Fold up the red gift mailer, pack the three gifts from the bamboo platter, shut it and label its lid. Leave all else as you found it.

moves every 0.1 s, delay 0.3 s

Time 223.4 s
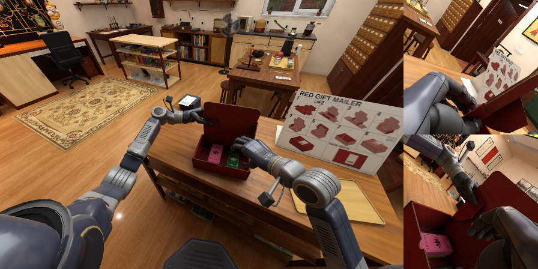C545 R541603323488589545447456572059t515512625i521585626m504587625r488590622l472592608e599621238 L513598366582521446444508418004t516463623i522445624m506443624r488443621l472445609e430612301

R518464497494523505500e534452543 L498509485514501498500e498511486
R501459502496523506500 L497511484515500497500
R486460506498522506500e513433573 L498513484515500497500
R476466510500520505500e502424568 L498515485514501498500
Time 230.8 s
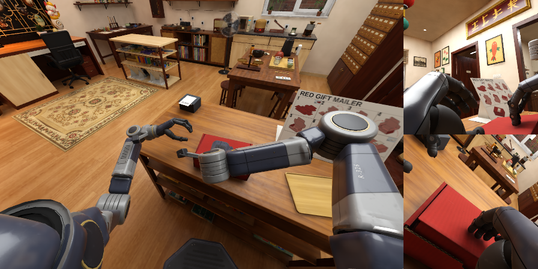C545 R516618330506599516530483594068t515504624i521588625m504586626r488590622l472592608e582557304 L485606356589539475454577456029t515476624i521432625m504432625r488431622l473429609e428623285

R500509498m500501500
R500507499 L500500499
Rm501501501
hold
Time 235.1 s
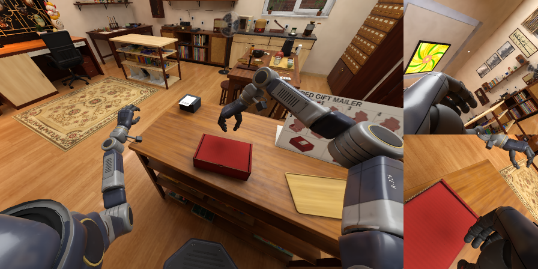C545 R534603361513599498401513508026t515527624i521567626m504567625r488568622l472570609e593560299 L412615405508546589497589454028t515475625i521432625m504432625r488431622l472429609e431628277

R500499499500500500500
hold
B500502496
B499507485
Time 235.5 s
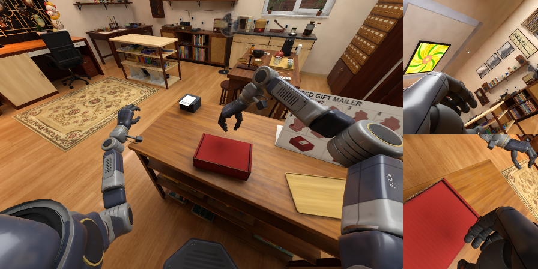C545 R533603362513599499401513508026t515527624i521567626m504567625r488568622l472570609e593559299 L412615405508546589497589455028t515475625i521432625m504432625r488431622l472429609e431628277

B498515469
B498523453
R498499499 B498528442
B498531435
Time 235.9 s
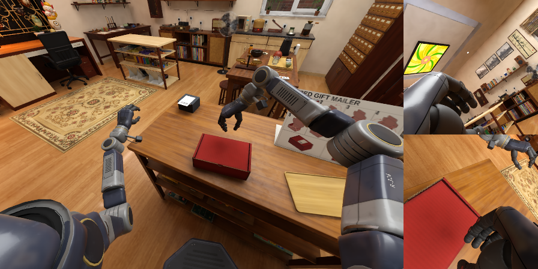C545 R533603362513599498401513508026t515527624i521567626m504567625r488568622l472570609e592559297 L412615405508546589497589454028t515475625i521432625m504432625r488431622l472429609e430628278

B499532433
B499531435
L501499499 B498528441
B498523452
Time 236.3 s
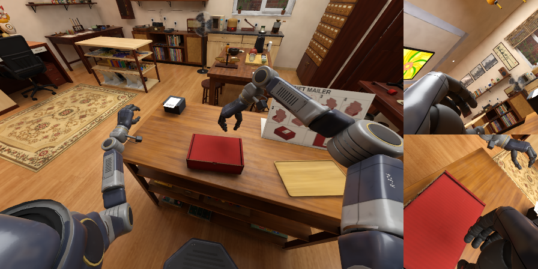C545 R533603362513599499401513508026t515527624i521567626m504567625r488568622l472570609e593559297 L412615405508546589497589455028t515475625i521432625m504432625r488431622l472429609e431628279

B499516466
B499508483
hold
hold
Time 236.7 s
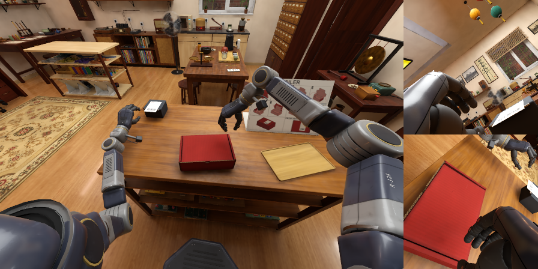C545 R534603362513599498401513508026t515527624i521567626m504567625r488568622l472570609e593559298 L412615405508546589497589455028t515475625i521432625m504432625r488431622l472429609e431628278

hold
hold
hold
hold
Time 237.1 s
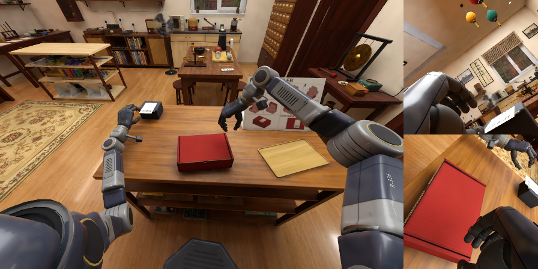C545 R533603362513599498401513508026t515527624i521567626m504567625r488568622l472570609e593559299 L412615405508546589497589455028t515475625i521432625m504432625r488431622l472429609e431628277

hold
L501501501
L504513511
L507525522
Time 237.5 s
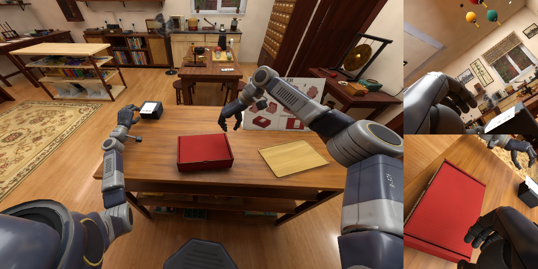C545 R533603362513599498401513508026t515527624i521567626m504567625r488568622l472570609e593559299 L412615405508546589497589454028t515475625i521432625m504432625r488431622l472429609e431628277

L507522526500501501500
L505511523
L503503519
L503500515
